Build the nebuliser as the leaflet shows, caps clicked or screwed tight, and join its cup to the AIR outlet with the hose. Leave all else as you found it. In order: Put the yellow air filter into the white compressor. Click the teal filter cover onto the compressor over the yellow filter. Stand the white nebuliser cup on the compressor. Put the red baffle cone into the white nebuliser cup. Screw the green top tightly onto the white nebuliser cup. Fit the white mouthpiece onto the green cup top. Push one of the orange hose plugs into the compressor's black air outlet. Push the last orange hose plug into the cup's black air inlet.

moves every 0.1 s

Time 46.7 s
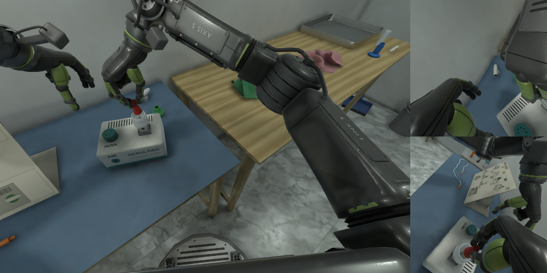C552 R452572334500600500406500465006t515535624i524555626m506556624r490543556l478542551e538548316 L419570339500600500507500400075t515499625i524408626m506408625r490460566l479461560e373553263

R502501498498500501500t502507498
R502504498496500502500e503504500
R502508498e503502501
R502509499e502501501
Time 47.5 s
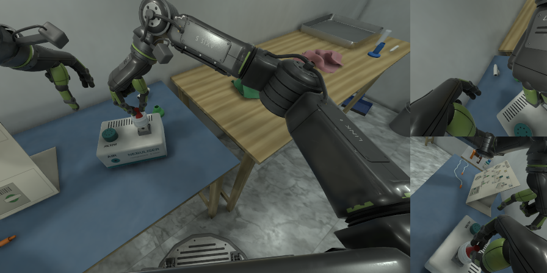C552 R452579333499600496406497465006t515535624i524555626m506556624r490543556l478542551e540551317 L419570339500600500507500400075t515499625i524408626m506408625r490460566l479461560e373553263

hold
hold
R502499499
hold
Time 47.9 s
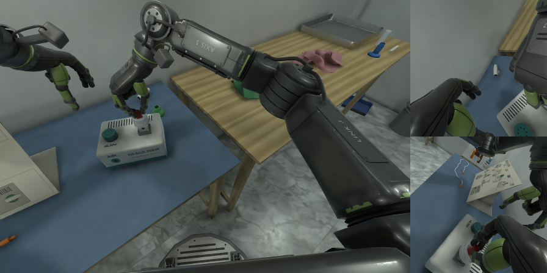C552 R453581333499600496406497465006t515535624i524555626m506556624r490543556l478542551e541552317 L419570339500600500507500400075t515499625i524408626m506408625r490460566l479461560e373553263

Rt501505499i499496499m500499500
R501498499t500502500i500499500
Rt500499500i500501500m500501500
R501497499t500497500i500503500m500503500
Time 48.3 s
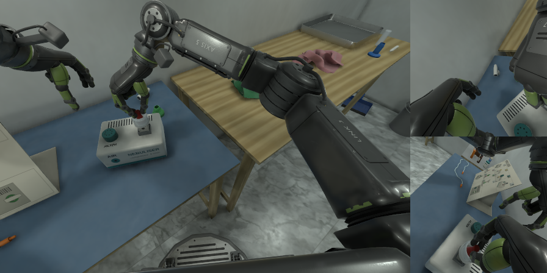C552 R453580333499600496406497465009t515533624i524556626m506557625r490543556l478542551e541552317 L419570339500600500507500400075t515499625i524408626m506408625r490460566l479461560e373553263

R501497499t500495500i500505500m500505500
R501496499t500490500i501513499m500510500r500498503l500498504
R502495498t500494500i500510499m500508500r500497504l500499503
R509488497t500497500r500499505l501498506
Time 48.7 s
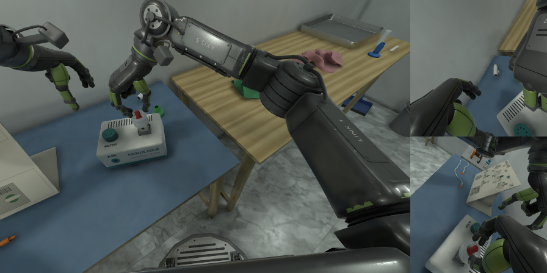C552 R453579333499600496406498465027t515525624i524567625m506567625r490541559l478540554e541551317 L419570339500600500507500400075t515499625i524408626m506408625r490460566l479461560e373553263

R518482495i499501500r500499503l501499504 L502500502500499500500
R533484491t500501500l500500503 L503508518500495500500
R546491487r500500502l500500502 L505517536500490500500
R552496486r500500502 L510524545500487500500
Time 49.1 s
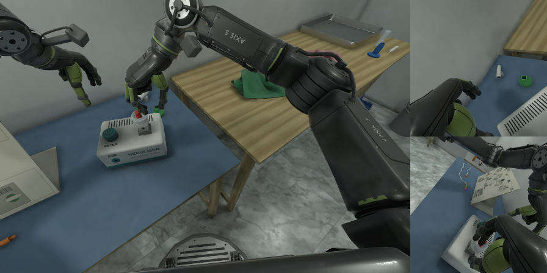C552 R468573329499600497406498465026t515526624i523567625m506567625r490540563l478540558e554550318 L420575350501600499517499401075t515499625i524408626m506408625r490460566l479461560e376554269

R553498485499500500500r500500502 L515526545500486500500
R552499484r500500502l501500501 L521529540500485501500
R552499484r500500502 L527530535501485501500
R552500484r500500502 L532531530501486500500
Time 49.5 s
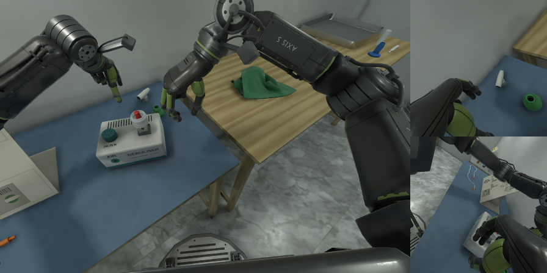C552 R490573323498600496406497465026t515526624i523567625m506567625r490540565l479539559e576553315 L429588366501600499537499407075t515499625i524408626m506408625r490460566l479461560e388559285

R552500485l500500501 L536532525501486500500e536509530
R550501486 L539533519501485501500e539510528
R545501487 L540533514501486501500
R527500491 L537535508501487500500
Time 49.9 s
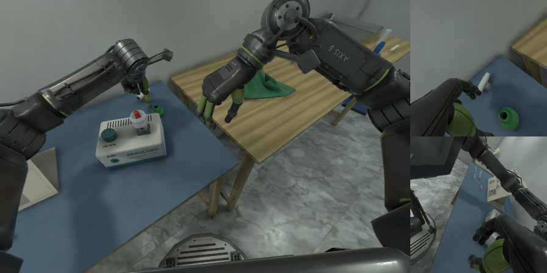C552 R508574318498600496406497465026t515526624i523567625m506567625r490540566l479539560e594555306 L443601374500600499554499416075t515499625i524408626m506408625r490460566l479461560e404564297

R509500497 L530534504501488500500
L516521501500492500500
L505507499
hold
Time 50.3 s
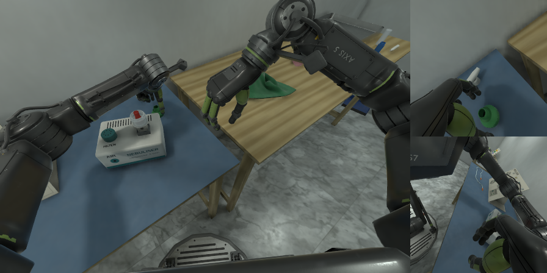C552 R510574317499600496406497465026t515526624i523567625m506567625r490540566l479539560e596555305 L452611375500600499564499423075t515499625i524408626m506408625r490460566l479461560e413568300

hold
hold
hold
R499499499
R498499499
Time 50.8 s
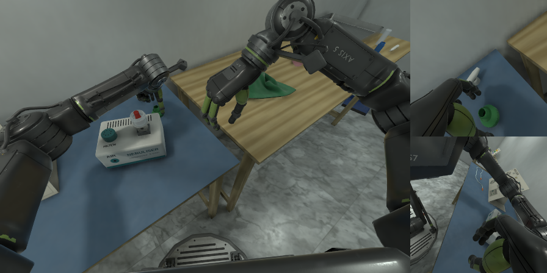C552 R510574317499600496406497465026t515526624i523567625m506567625r490540566l479539560e596555305 L452611375500600499564499423075t515499625i524408626m506408625r490460566l479461560e413569300

hold
hold
hold
L499513499t500490500i500511500m500512500
L498525499
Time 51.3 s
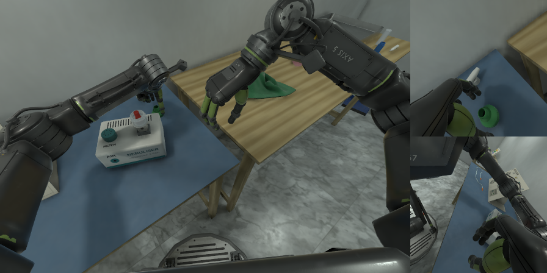C552 R510574317499600496406497465026t515526624i523567625m506567625r490540566l479539560e595555306 L452613375500600499563499423071t515497625i524410626m506410626r490460566l479461560e413570300

L498525499t500490500i500510500m500512500
L498515499t500491500i500511500m500507500
L500506499t500491500i500505500m500505500
Lt500492500i500506500m500505500
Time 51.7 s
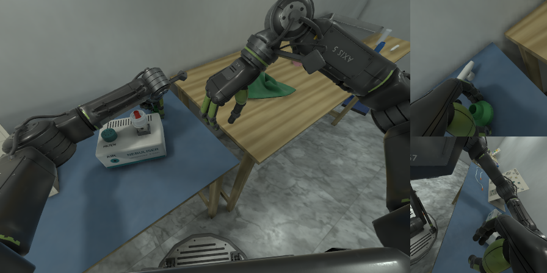C552 R510574317499600496406497465026t515526624i523567625m506567625r490540566l479539560e595555305 L451620375500600499564499423046t515485625i524424626m506423626r490460566l479461560e413573299

Lt501485497i499510498m500510497r500500499l500499499
L499501499t503467490i498519495m500518494r500500497l501500497
Lt504456482i497523493m499523491
Lt504461486i498519495m499519493r500500497l501499497
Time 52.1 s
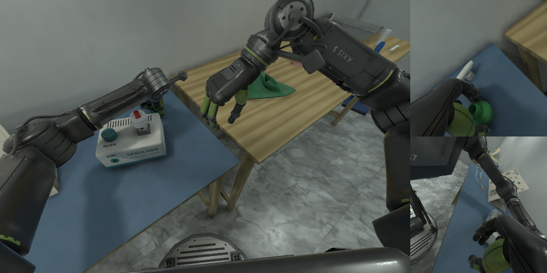C552 R510574317499600496406497465026t515526624i523567625m506567625r490540566l479539560e595555306 L451620375501600499563499423039t515481624i524427625m506427625r490460564l479461557e414573299

Lt503464488m500519494r500500497l501499497
Lt502470491i499516496m500517495
Lt501477495i499513498m500513497r500500497l500500498
Lt501484497i499509499m500510498l500500498
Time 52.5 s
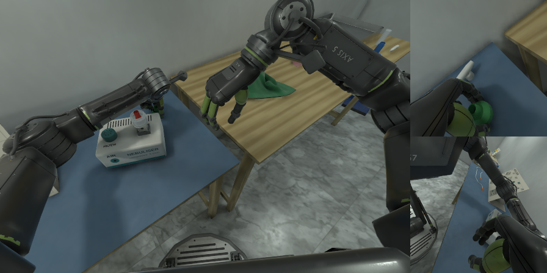C552 R510574317499600496406497465026t515526624i523567625m506567625r490540566l479539560e595555306 L451620375500600499563499423039t515482624i524428625m506427625r490460561l479460555e413573299

L499498498500499500500t500490499i499506500m500507499r500499497l500500498
L498485497500495500500t500492499i499504499m500505499l500499498e502490504
L496469496500488500500t500494499i499503499m500504499
L492457491500481500500t500495499i500502499m500503499r500498500l500499500
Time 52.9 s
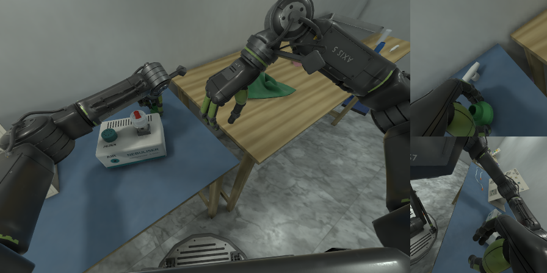C552 R510574317499600496406497465026t515526624i523567625m506567625r490540566l479539560e596555305 L451617374500600499568499426041t515484625i524428626m506427626r490459558l479460552e414570300

L486455484500476500500t501492499i500503500m500504499l500500501
L483455477500473500500t501486498i500505499m500506498e499477504
L483457473500473500500t502477496i499509498m500510497e492460502
Re499500501 L485459468500473500500t502474494i498511497m500512496r499500499l500499499e488436499
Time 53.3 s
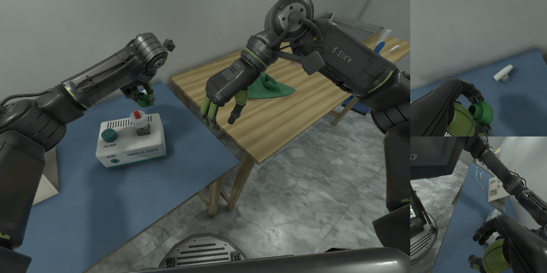C552 R510574317499600496406497465026t515526624i523567625m506567625r490540566l479539560e595556305 L444596366501600500591499459040t515483624i524428625m506427625r490458558l478459553e413559301

L487462464499473500500t502475495i498511498e490424493
L493464460499472500500t502478495r500499498e498426489
L501467457499472500500t501479496i499510498m500511497l500500499e506434487
L512474456499472500500t501482496i499509498m500510497e514447489
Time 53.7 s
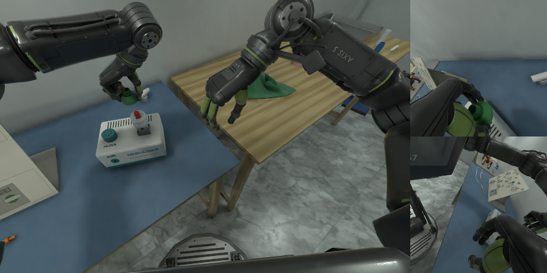C552 R510574317499600496406497465026t515526624i523567625m506567625r490540566l479539560e596555305 L441581350500600501600500498040t515483624i524428625m506427625r490457556l478458552e411529297

L520481458499472500500t501484498i499508499m500509498e521458492
L524494465499475500500t501486498i499507499m500508498e523471496
L523505474499479499500t501486498i499506499e522482500
L515507485499487499500t501487498i499505499m500506498e515492501
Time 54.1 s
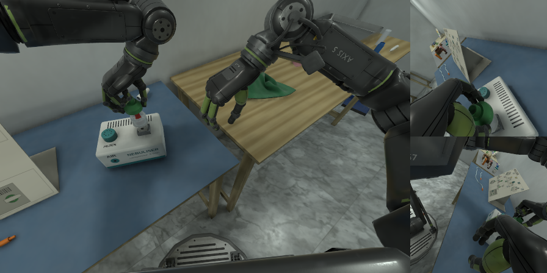C552 R510574317499600496406497465026t515526624i523567625m506567625r490540566l479539560e595555306 L450578335500600500594500534040t515484624i524428626m507427626r490457556l478459551e419515295

L505502494t501489498
Lt501490499i500504499
hold
Lt501484498i499506499m499507498
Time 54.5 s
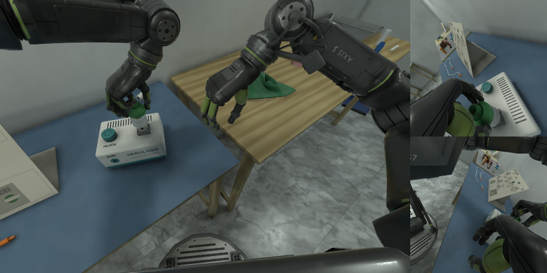C552 R510574317499600496406497465026t515526624i523567625m506567625r490540566l479539560e595555305 L452579334500600500592500538041t515484624i524428625m507427625r490457556l478459551e420514295

Lt501481497i499507499m499508498
L500501499i499508499m500509498
L499503499t501483497e502498500
L498505499t501485498i499507499m500508498e503496499
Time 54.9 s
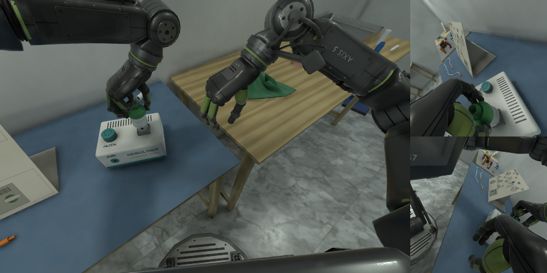C552 R510574317499600496406497465026t515526624i523567625m506567625r490540566l479539560e595555306 L452579334500600500592500538040t515483625i524428626m506427626r490457556l478459551e421514295

L498506499501500500500t500488498i499506499m500507498e504496499
L499505499t500490499i499504499m500506499e503498500
Lt500492499m500505499
Lt500493499i500503499r500501501
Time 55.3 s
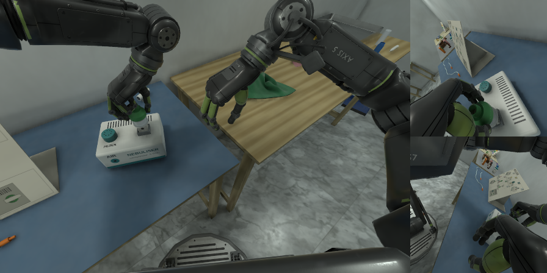C552 R510574317499600496406497465026t515526624i523567625m506567625r490540566l479539560e595555306 L451582334500600500592500538041t515484625i524428626m506427626r490457556l478459551e422513295

Lt500492499l501500501
Lt500489498i500504499m500506498
L500500499500506500500t501484498i499506499m500508498l501500500e503494497
L501501500500517500500t501482497i499508499r499499499e504487493
L501501500500531500500t501480496m500510497
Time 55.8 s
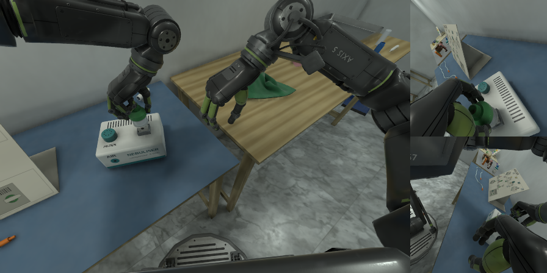C552 R510574317499600496406497465026t515526624i523567625m506567625r490540566l479539560e595555306 L452582334500600500596500528040t515483624i524428625m506427626r490458557l479459552e423510293

L501501500500544500500t501482497
L501501500500552499500t501484497m500509497
L501501499500555499500t501487498i499507499m499508498
L501501499500555500500t500488498i499506499
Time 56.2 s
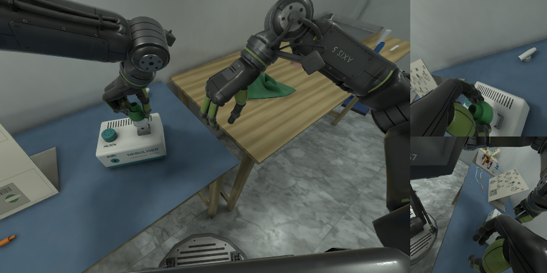C552 R510574317499600496406497465026t515526624i523567625m506567625r490540566l479539560e595555306 L452582335501600500591499458040t515483624i524428626m506427625r490457556l478459551e412508287

L501501499500555500500m500507498
L502501498500555499500e453514474
L501501498500555499500t501486498m500508498
L501501497500553500500t501485498i499507499
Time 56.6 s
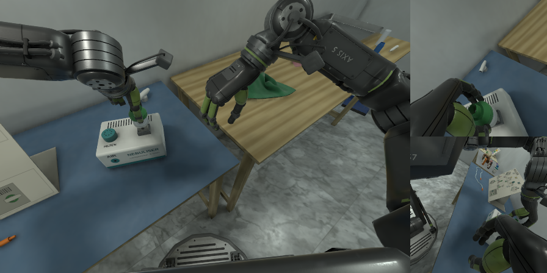C552 R510574317499600496406497465026t515526624i523567625m506567625r490540566l479539560e596555306 L452582335501600499532499405040t515483624i524428626m506427625r490457556l478459551e393513277

L501501497500551500500t501484497e464524474
L500501498500548499500
L500501498500544499500t501485498
L500501498500540500500
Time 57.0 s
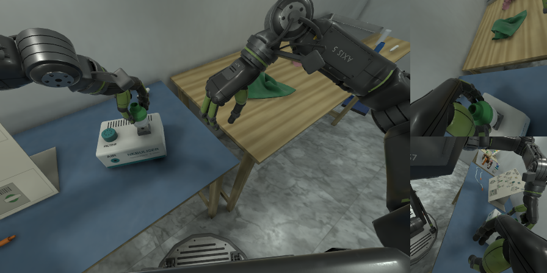C552 R510574317499600496406497465026t515526624i523567625m506567625r490540566l479539560e596555306 L453582334500600499463499407040t515483624i524428626m506427625r490457556l478459551e381523268

L500501498500539500500
L500501499500540499500t500486498e492530505
L500501499500540499500t500487498e496533511
L499501498499542500500t500487498i499506498m500507498
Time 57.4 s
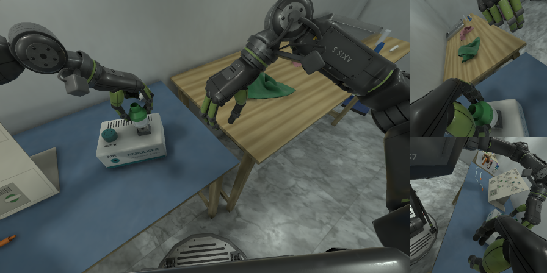C552 R510574318499600496406497465026t515526624i523567625m506567625r490540566l479539560e596555306 L453582334500600500418500443040t515483624i524428626m506427625r490457556l478459551e378533269

L499501498499546500500i500506499
L500501498499549500500t500488498
L500501498500552500500t500483497i499507499m500508498e523510532
L499501499500554500500t500482497i499508499m500509498
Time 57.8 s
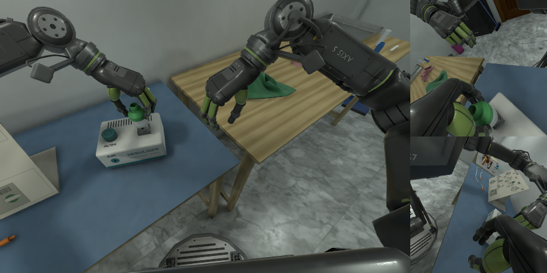C552 R510574317499600496406497465026t515526624i523567625m506567625r490540566l479539560e596555306 L453582334500600500400500510040t515484624i524428626m506427625r490457556l478459551e384539280

L499501499499555500500t500483497m500508498e536505537
L499501499499555501500t500484498
L499501499500555501500t500486498i499507499e541500532
L499501499499551501500t500487498m500507498
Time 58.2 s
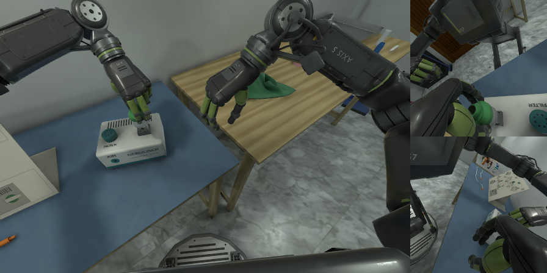C552 R510574317499600496406497465026t515526624i523567625m506567625r490540566l479539560e596555306 L452582334500600500438500579040t515483625i524428626m506427625r490457556l478459551e399541294

L499501500499543501500t500489499i499506499e532490517
L499501500500530500500t499490499i499505499m500506499e522484509
L499500499500515500500
hold
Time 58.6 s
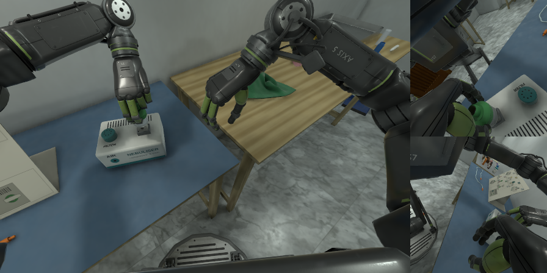C552 R510574317499600496406497465026t515526624i523567625m506567625r490540566l479539560e595555306 L452582334500600500479500598041t515484625i524428626m506427625r490457556l478459551e408536299

hold
hold
L500501500500498500500t500494499i500503499m500503499
L501502500500497500500t500499500i500501500m500501500
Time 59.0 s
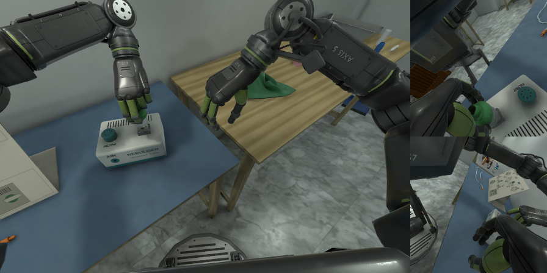C552 R510574317499600496406497465026t515526624i523567625m506567625r490540566l479539560e596555306 L452582334500600500479500598041t515484625i524428626m506427625r490457556l478459551e409536299

L500502500500497500500t500502500i500498500m500498500
L500502500500494500500t500504500i500496500m500496500
L500501499500484500500t500509500i500488500m500490500r500501502l500501502
L500499499500472500500t500507500m500491500r500502503e482501490
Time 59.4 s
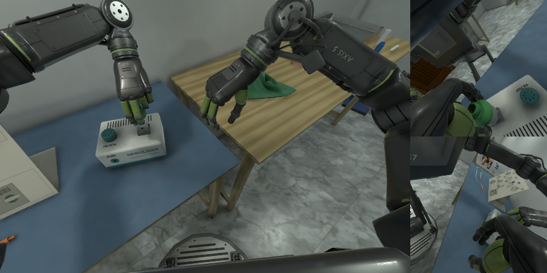C552 R510574317499600496406497465026t515526624i523567625m506567625r490540566l479539560e595555305 L452583334500600500467500594051t515488625i524422626m506422626r490457557l478459552e407537297

L499498498501460499500t500502500i500494500r500501503l500502505
L499499498501451499500m500498500r501503504e464497475
L499499499500447499500r500501506
L500498499500447500500l501500502
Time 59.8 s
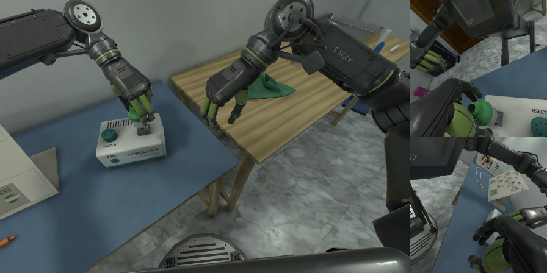C552 R510574317499600496406497465026t515526624i523567625m506567625r490540566l479539560e596555305 L452583334500600500415500552059t515490625i524416626m506416626r490460562l478461556e393536288

L500498499500447500500l501500502e467495465
L500499499501447499500r500500502
L500499499501449499500l500500502e478488467
L501499499500451499500e487479472
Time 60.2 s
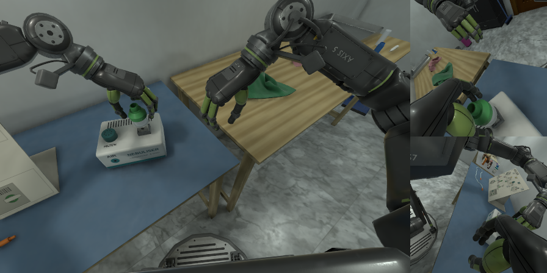C552 R510574317499600496406497465026t515526624i523567625m506567625r490540566l479539560e596555306 L452583334500600500401500487059t515490625i524416626m506416626r490460566l479461558e381533273

L502498499500455499500
L502498499500460499500
L501499499500463500500e505474490
L501499499500463500500
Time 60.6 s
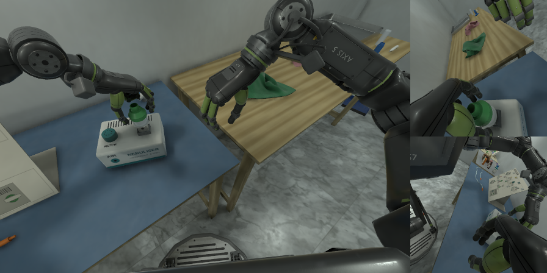C552 R510574317499600496406497465026t515526624i523567625m506567625r490540566l479539560e596555306 L452583334500600499433500426059t515490625i524416626m506416626r490460566l478461559e380523266

L501499499500463500500e508485502
L500499499500462500500e506501511
L500499500500457500500e509508520
L500499501500452500500
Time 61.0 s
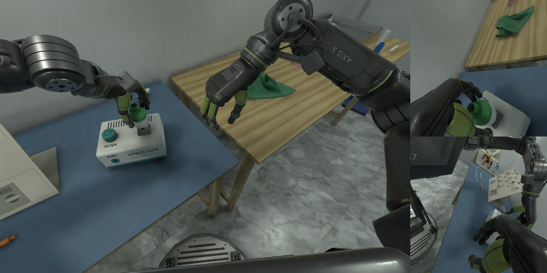C552 R510574317499600496406497465026t515526624i523567625m506567625r490540566l479539560e596555306 L452583334500600499485499401059t515490625i524416626m506416626r490460566l478461559e383521270

L500499500500448500500
L500498499500446501500
L500498499500446501500
L500499499500446500500e546485528
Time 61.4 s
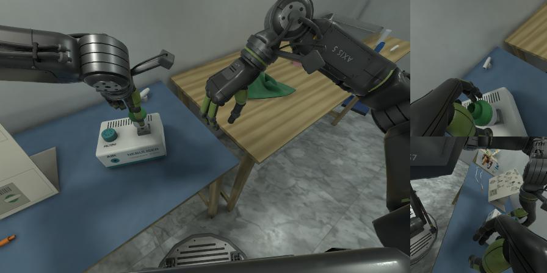C552 R510574317499600496406497465026t515526624i523567625m506567625r490540566l479539560e596555306 L452583334500600499550499413059t515490625i524416626m506416626r490460566l478461559e398514282

L500499499500446500500e547486524
L500499499500446501500
L500499498499447500500e536501519
L500500498499448500500e534496512
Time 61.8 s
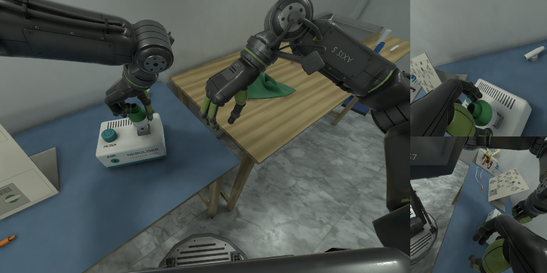C552 R510574317499600496406497465026t515526624i523567625m506567625r490540566l479539560e595555306 L452583334500600499599500485059t515490625i524416626m506416626r490460566l478461559e415511291

L500499499500455500500
L500498499501464500500e522496505
L499499499500479500500
hold
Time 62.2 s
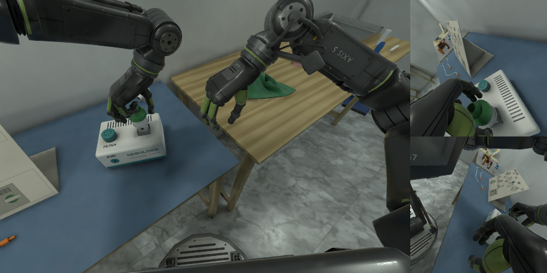C552 R510574317499600496406497465026t515526624i523567625m506567625r490540566l479539560e595555305 L452583334500600500593500538059t515490625i524416626m506416626r490460566l478461559e425510294

L499500498500499500500
hold
hold
Lt500496500i500505500m500505500
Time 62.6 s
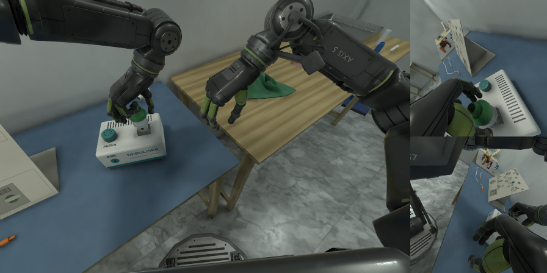C552 R510574317499600496406497465026t515526624i523567625m506567625r490540566l479539560e595555305 L452583334500600500592500539059t515490625i524416626m506416626r490460566l478461559e425510294

Lt500498500i499501500m500502500
Lt501482498i499509499m500509498r500500498l501500499
Lt500496500i500505500m500505500r500499500l501500500
Lt500496500i500505500m500505500r500500501
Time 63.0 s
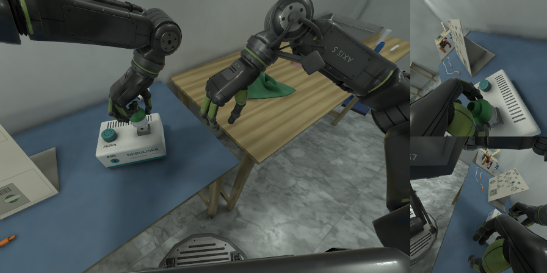C552 R510574317499600496406497465026t515526624i523567625m506567625r490540566l479539560e595555305 L452583334500600500592500538043t515482624i524423625m506423625r490460566l479461559e425510294

Lt500493499i500504500m500503500r500500501
Lt502472493i499512498m500510497r500500497l500500498
Lt505456483i498520495m500518493
L500499499500501500500t505457482i498522494m500520492l501500497e502498499
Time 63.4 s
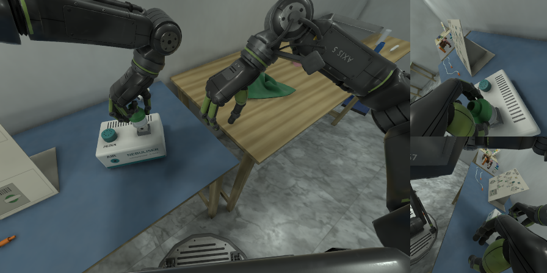C552 R510574317499600496406497465026t515526624i523567625m506567625r490540566l479539560e595555305 L452583334500600500592500538039t515478624i524424625m506424625r490460564l479461558e425510294

L500500499500510500500t504460484i497523494m500521493r500500497l501499497e500496497
L499501499500522500500t503465487i497521495m500519494
L499501499500535500500t503470491i498517497m500515496r500500497l500500498
L499502500500546500500t502478494i499513498m500511497r500500497l500500498e481491487
